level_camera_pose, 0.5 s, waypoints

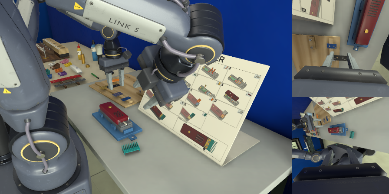R -11 228 481, -40 71 58, 40 71 -58, 46. L -134 373 886, 0 100 1, -78 0 -63, 43. Base. Camera 469, -1 44 90, 100 3 0
R497557370460571558540571442046 L466593471500600501422500437043 B500500500

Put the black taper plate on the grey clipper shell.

L479595426500600500419500442033
